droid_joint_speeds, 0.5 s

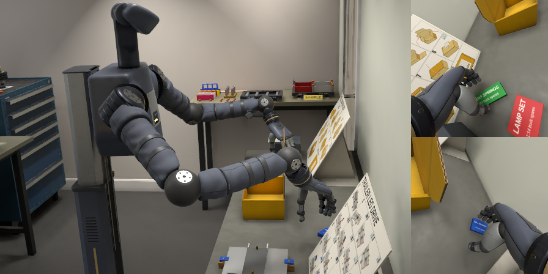R joints 48 44 -50 86 64 -58 -6, 613 -223 76, -1 0 -100, 81 59 0, 66, tips 15 6 125, 21 87 126, 4 87 125, -12 88 122, -27 90 109. L joints 28 49 -17 79 81 -74 -53, 549 380 59, 0 0 -100, -60 80 0, 64, tips 15 -7 124, 21 -86 125, 4 -86 126, -12 -87 122, -27 -89 109. Torso joints 712. Base. Camera 446 -1647 736, -9 96 -28, 100 8 -6

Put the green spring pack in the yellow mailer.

[0.19, -0.29, 0.00, -0.67, 0.32, -0.02, -0.76, 0.31, 0.000, 0.000, 0.000, 0.000, 0.000, 0.000, 0.000, 0.000, 0.000, 0.000, 0.000, 0.000, 0.000, 0.000, 0.000, 0.00, 0.00, 0.00, 0.00, 0.00, 0.00, 0.00, 0.33, 0.000, 0.000, 0.000, 0.000, 0.000, 0.000, 0.000, 0.000, 0.000, 0.000, 0.000, 0.000, 0.000, 0.000, 0.000, 0.000, 0.000, 0.000, 0.000]
